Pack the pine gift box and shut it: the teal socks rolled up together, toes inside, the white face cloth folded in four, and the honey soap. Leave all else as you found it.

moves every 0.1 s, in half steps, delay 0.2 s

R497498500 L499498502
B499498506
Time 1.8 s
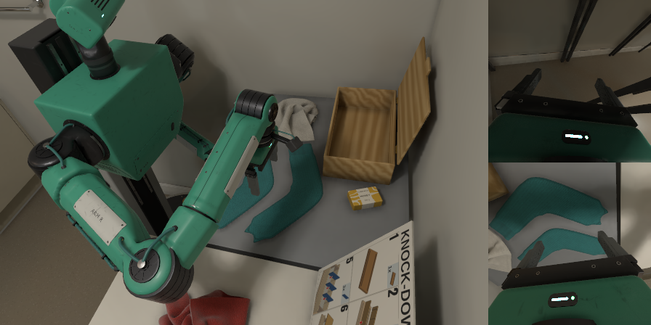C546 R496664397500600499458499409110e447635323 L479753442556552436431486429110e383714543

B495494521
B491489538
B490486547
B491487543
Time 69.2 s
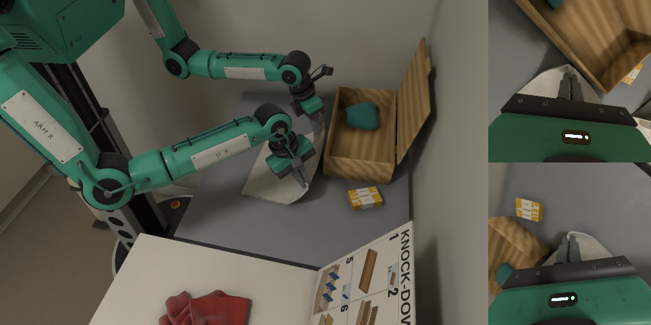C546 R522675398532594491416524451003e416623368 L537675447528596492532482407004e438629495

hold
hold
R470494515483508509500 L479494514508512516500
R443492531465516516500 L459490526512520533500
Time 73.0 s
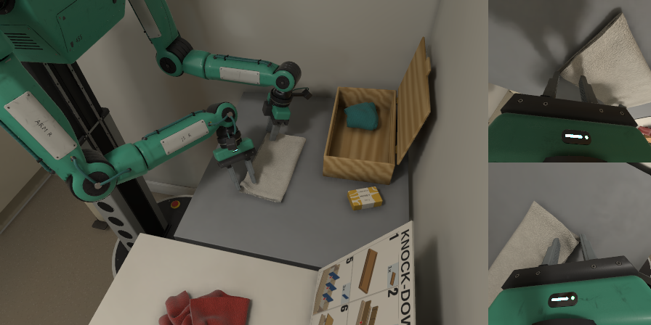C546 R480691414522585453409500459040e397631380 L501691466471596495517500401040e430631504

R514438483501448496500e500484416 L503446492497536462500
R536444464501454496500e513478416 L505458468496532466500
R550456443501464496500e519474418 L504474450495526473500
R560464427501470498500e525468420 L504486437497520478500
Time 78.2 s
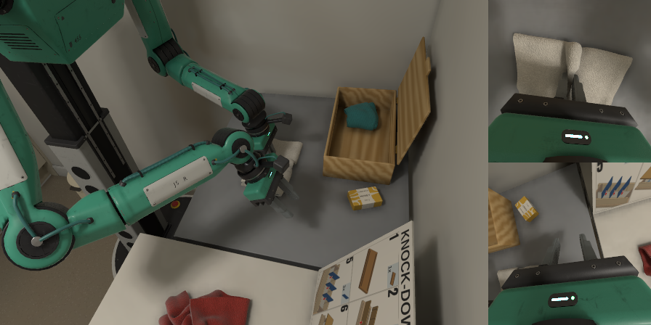C546 R511664372552584484463506407040e404609330 L502693436525596490463500407009e422632506

L514390498
L515390497
L525394497
L537402498500498500500
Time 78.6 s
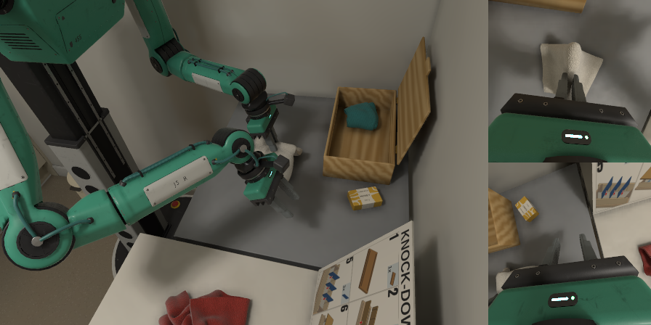C546 R511664372552584484463506407040e404609330 L505674435525596490463500407009e424632506

L554412496500496500500
R499498502 L566424496500494500500
L581434497500494500500
L589442496501494498500
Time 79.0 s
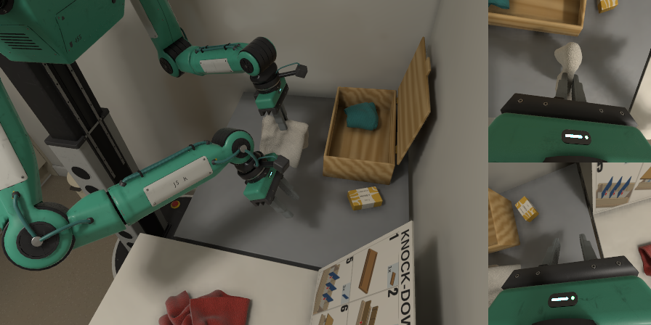C546 R511664372552584484463506407040e404609330 L514655434525596490465500406009e433630501

L592452496501494498500
L592466496500494500500
L592484493500496500500
L589498491
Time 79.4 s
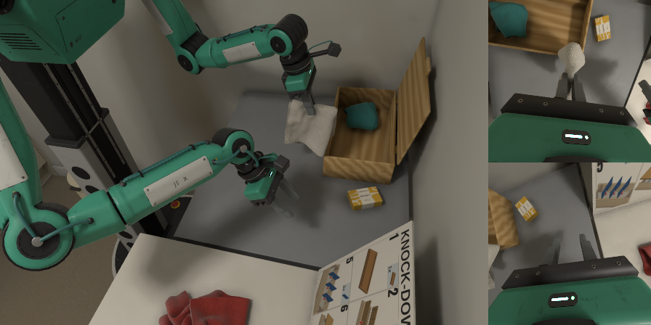C546 R511664372552584484463506407040e404609330 L533644433525596492469500405009e450625493

L584512490500498497500
L579522490
L568532495
L554542499
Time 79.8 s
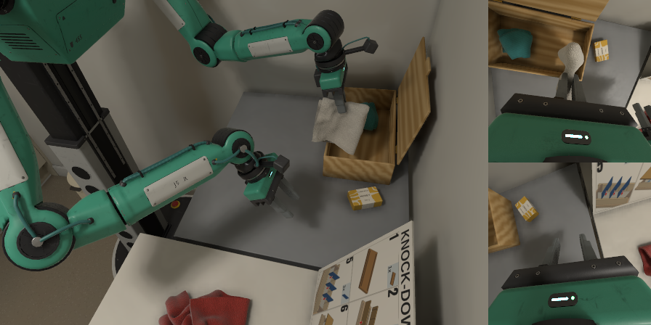C546 R511664372552584484463506407040e404609330 L552645431525597493471500404009e464617488

L536552506
L523558510
L510562516
L507562521
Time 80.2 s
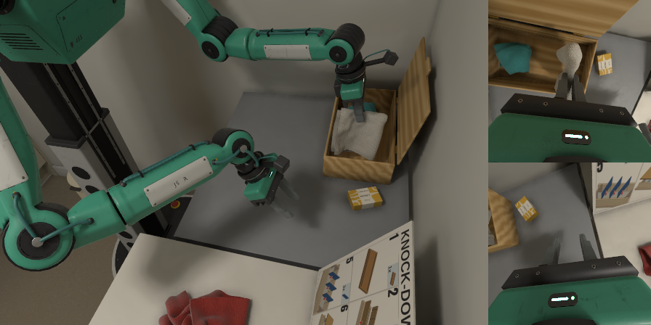C546 R511664372552584484463506407040e404609330 L563654431525596493471500404009e471612485

L507558531
L511550541
L513542551
L515538555
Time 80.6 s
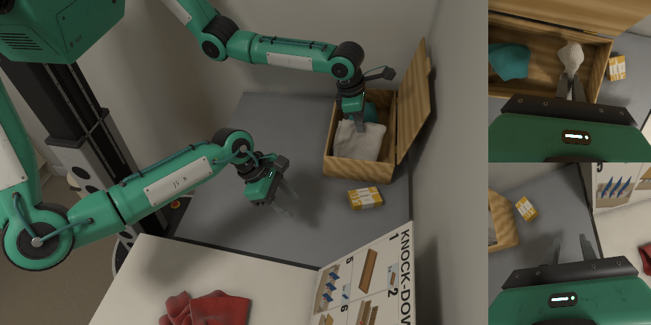C546 R511664372552584484463506407040e404609330 L565667436526596492471500404009e471612487

L515538555
L514540554
L513544551
L512546550
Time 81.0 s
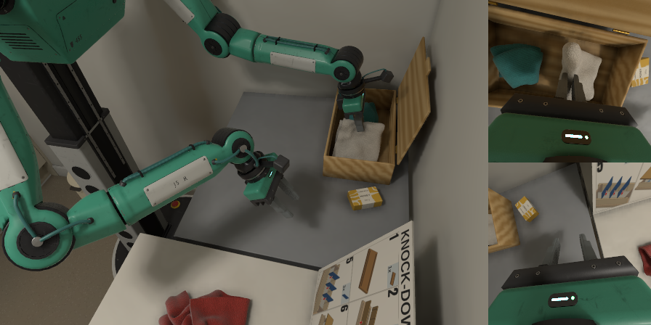C546 R511664372552584484463506407040e404609330 L569676447526596492471500404009e471613493

L513548548
L511544544
L506526528
L501508511
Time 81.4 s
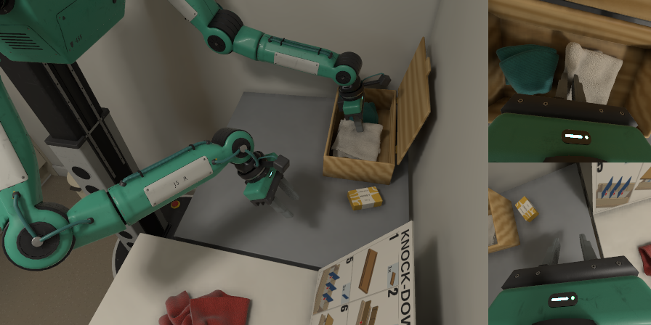C546 R511664372552584484463506407040e404609330 L572687457526596492471500404009e473612496

hold
hold
hold
hold
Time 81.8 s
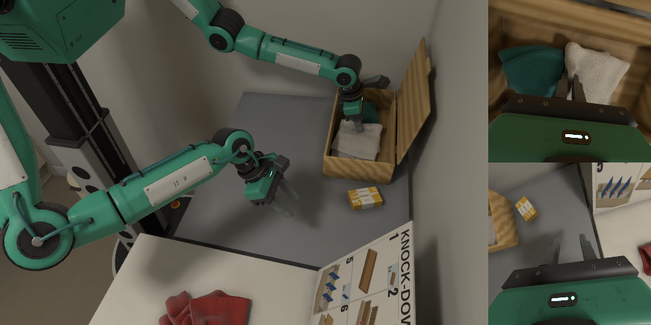C546 R511664372552584484463506407040e404609330 L572689459526596492471500404009e474612497

R499498502500500500536 L496498502500500500531
hold
hold
hold
R500494503 L500492500
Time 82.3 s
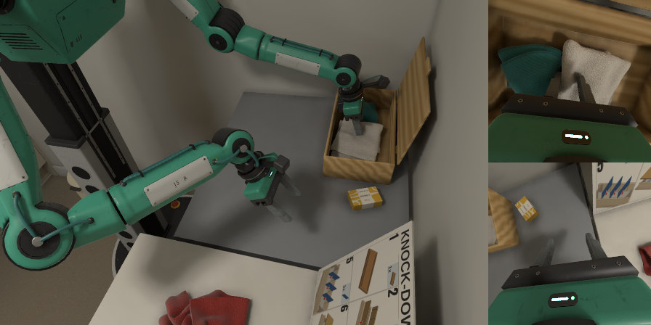C546 R511664372552584484463506407074e404609330 L572689459526596492471500404040e474612497

R506490505499498502500 L500484500
R521474512501492506500 L499462502
R541452522500486513500 L498434503
R557438532500484516500 L495410503
